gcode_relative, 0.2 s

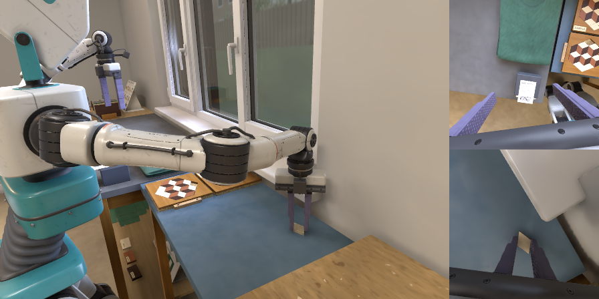R 526 -462 18, 0 0 -100, 53 -85 0, 28. L 399 347 316, 0 0 -100, 0 -100 0, 128. Base. Camera -97 -848 505, 64 69 -33, 72 -69 -6

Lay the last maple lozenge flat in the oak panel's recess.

T1 G91 G1 X-0.2 Y-0.3 Z-0.5 A0.0 B0.0 C0.2 S17.7
